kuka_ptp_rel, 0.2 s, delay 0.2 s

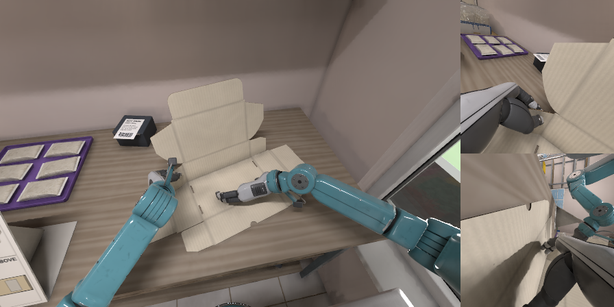R joints 27 41 -45 103 74 -37 -96, 479 -111 10, 68 23 -70, -28 96 3, 96, tips 15 -25 116, 21 118 117, 4 119 118. L joints 22 12 -41 108 -18 -77 127, 534 75 63, 59 -54 -59, -50 -83 26, 0, tips 12 -46 122, 20 -56 125, 4 -60 125. Torso joints 303. Base. Head -11 48. Camera 145 -16 557, 66 -13 -74, -20 -98 0

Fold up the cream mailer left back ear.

R: PTP_REL {A1 0.00, A2 0.01, A3 -0.02, A4 0.04, A5 -0.05, A6 0.01, A7 0.05}
L: PTP_REL {A1 1.24, A2 4.70, A3 0.94, A4 -0.86, A5 10.49, A6 6.89, A7 -5.39}
